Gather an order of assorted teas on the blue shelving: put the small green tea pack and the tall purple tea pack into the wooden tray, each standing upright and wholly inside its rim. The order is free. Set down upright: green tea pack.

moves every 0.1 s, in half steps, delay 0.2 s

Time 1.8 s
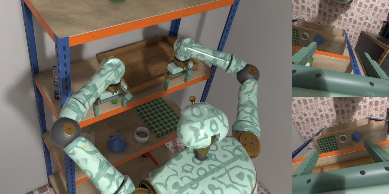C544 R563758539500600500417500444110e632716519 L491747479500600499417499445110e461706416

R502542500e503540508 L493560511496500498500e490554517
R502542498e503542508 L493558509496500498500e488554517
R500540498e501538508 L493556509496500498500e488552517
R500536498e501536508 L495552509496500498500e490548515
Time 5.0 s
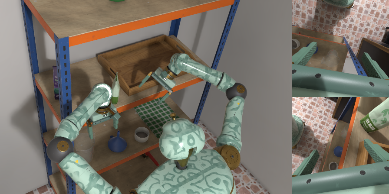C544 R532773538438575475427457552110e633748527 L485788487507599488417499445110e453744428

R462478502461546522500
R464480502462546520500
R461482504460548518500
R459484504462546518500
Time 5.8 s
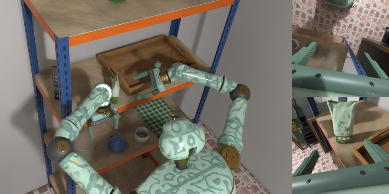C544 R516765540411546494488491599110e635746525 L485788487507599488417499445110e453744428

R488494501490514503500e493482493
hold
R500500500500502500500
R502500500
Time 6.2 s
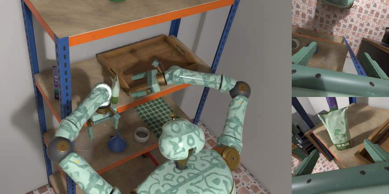C544 R512764540410543500500500600110e633742523 L485788487507599488417499445110e453744428

hold
hold
hold
R476506499500498500500
R450514498
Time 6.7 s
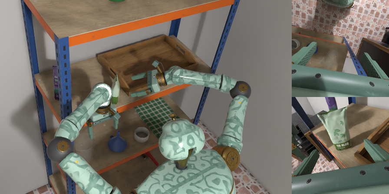C544 R512764541410543501501500600110e633742523 L485788487507599488417499445110e453744428

R436520497500496500500
R436520499
R442518500
R448514498500500500500
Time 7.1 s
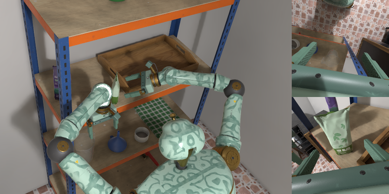C544 R502768540410543499499501600110e622743526 L485789487507599488417499445110e453744428

R456512499
R464510500
R474506499502500500500
R480502498
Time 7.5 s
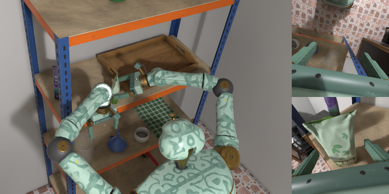C544 R491771540410543498498501600110e612744527 L485788487507599488417499445110e453744428

R490500499
R496500500
hold
hold
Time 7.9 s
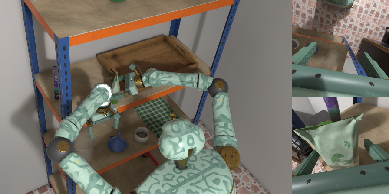C544 R487772540410543498498500600110e609744527 L485788487507599488417499445110e453744428

hold
hold
R502498498
hold
R502498498
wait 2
R500498498500500500460
R500498498500500500460
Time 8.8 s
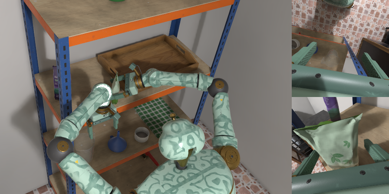C544 R488772540410543498498500600110e609744527 L485788487507599488417499445110e453744428

R500498498500500500460
R502498498500500500468
hold
hold
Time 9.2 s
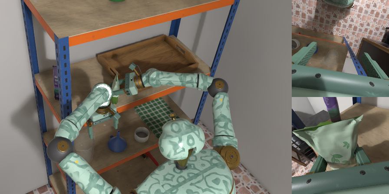C544 R488772540410543498498500600039e609743527 L485789487507599488417499445110e453744428

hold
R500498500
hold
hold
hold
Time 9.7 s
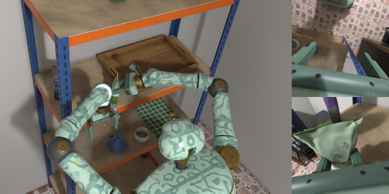C544 R488772540410543498498500600038e609744527 L485788487507599488417499445110e453744428

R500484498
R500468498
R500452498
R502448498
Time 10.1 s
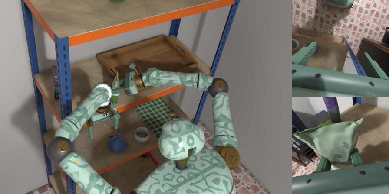C544 R488769540410543498498500600039e609743526 L485789487507599488417499445110e453744428

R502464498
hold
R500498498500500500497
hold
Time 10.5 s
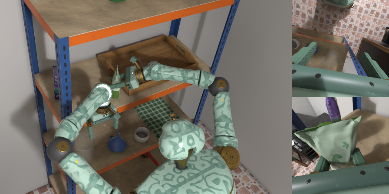C544 R488762540410543498498500600044e609740525 L485788487507599488417499445110e453744428

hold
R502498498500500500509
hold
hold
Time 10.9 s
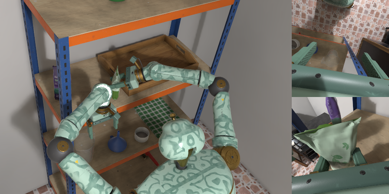C544 R488762540410543498498500600045e609740525 L485788487507599488417499445110e453744428

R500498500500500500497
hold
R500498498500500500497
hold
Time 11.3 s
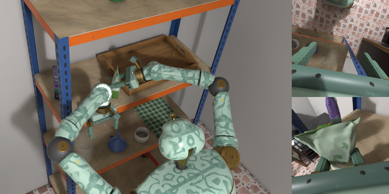C544 R488762540410543498498500600041e609740525 L485788487507599488417499445110e453744428

R502498498500500500497
R500498498
hold
hold
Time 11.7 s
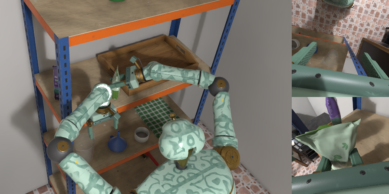C544 R488762540410543498498501600036e609740525 L485788487507599488417499445110e453744428

hold
R511470509502502500500
R519442524
R533428546500506500500e513486493
R545436565500510500500e517488494
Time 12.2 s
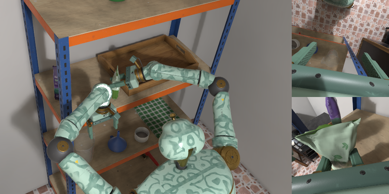C544 R489758542410543499499500600036e610739525 L485789487507599488417499445110e453744428

R555452581500514500500e523494496
R559474589500518500500
R562488595500520500500
R564496596500522500500
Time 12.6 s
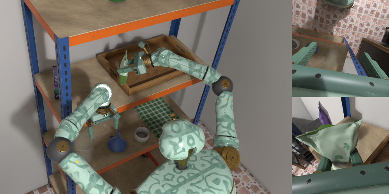C544 R498747556410544506507500600036e614738524 L485789487507599488417499445110e453744428

R566500596500522500500
R564504594502522500500
R562508591502520500500
R561512589500520500500e503512506
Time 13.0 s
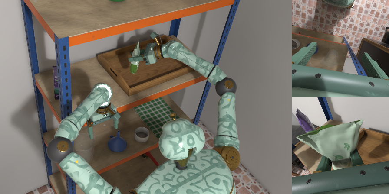C544 R511746577412543520522500597036e618741526 L485788487507599488417499445110e453744428

R555524581500518500500e503516508
R549532570502516500500e505518509
R538544555500512500500
R528550539500506500500
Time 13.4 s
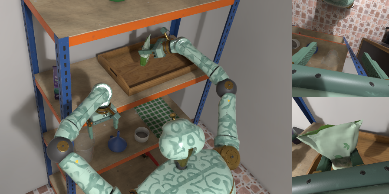C544 R523750596416543532535500594036e619745528 L485789487507599488417499445110e453744428

R517552524
R513550513
R507544507
R504536502
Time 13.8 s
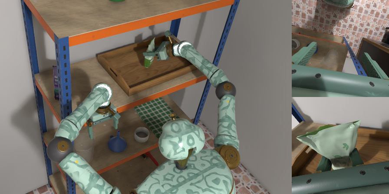C544 R528761604417543535539500592036e621751530 L485788487507599488417499445110e453744428

R502526500
R500520498
hold
R500504498
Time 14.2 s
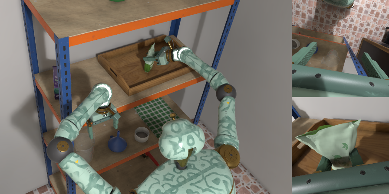C544 R529769605417543535539500592036e622755531 L485788487507599488417499445110e453744428

hold
hold
hold
hold
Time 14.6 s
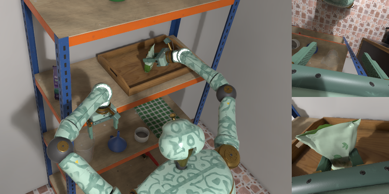C544 R529770605417543535539500592036e622755531 L485789487507599488417499445110e453744428

R500498498
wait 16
R500498498500500500497
R500498498500500500496
hold
R502500500500500500540
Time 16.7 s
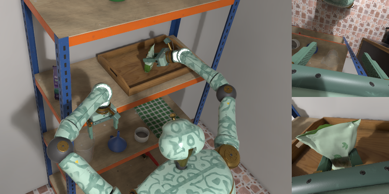C544 R529770605417543535539500592033e622755531 L485788487507599488417499445110e453744428

R502500500500500500540
R500500498500500500540
R500498498500500500535
hold
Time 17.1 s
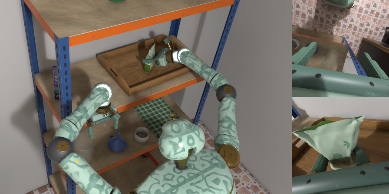C544 R529770605417543535539500592073e622755531 L485789487507599488417499445110e453744428

hold
hold
hold
R515494492 L499492512508516503500
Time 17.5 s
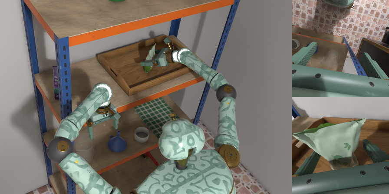C544 R529770605417543535539500592104e622755531 L485788487507599488417499445110e453744428

R532492485 L495482528513532508500
R551488477 L491472545517544514500
R561486473 L486464557520552520500
R568486469 L479458566519556526500
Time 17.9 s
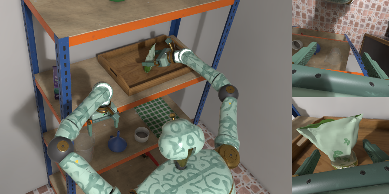C544 R533769603417543535539500592104e630754529 L484786491502600494409499458110e454745431

R568486467500500500500e569494473 L474454570517556532500
R564486469 L470452571514552538500
R560486470 L468450571511548544500
R549490475 L466452569505544549500
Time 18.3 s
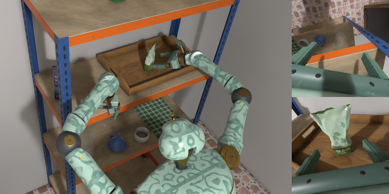C544 R548766597417543536539500592104e644753524 L479777506483598508402483496110e461745440

R538492482 L467452565498540554500
R521496490 L467456559494534558500e554496536
L466460553487530559500e557492532
L467462545479528558500
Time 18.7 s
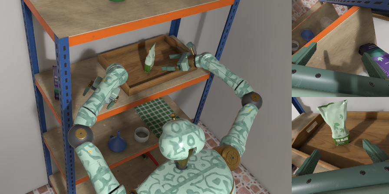C544 R557764593417543536539500592104e652755521 L472767520454587518417450526110e472745449

L470466537474524557500
R500498498 L475472529470522555500
L475476525464520552500
L476480519460516550500
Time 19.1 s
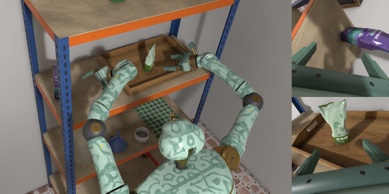C544 R558764593417543535539500592104e652755521 L465760529426565517449430550110e483747456

L478486516456516547500
L483488512451516543500
L483490508449514539500
L485494504448514536500
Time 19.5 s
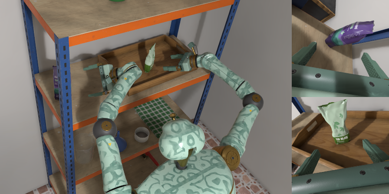C544 R558764593417543535539500592104e652755521 L460756533409541510481438576110e491751461

L488496503446514532500
L490498501449512527500
L492500501451510523500
L494500499458508517500
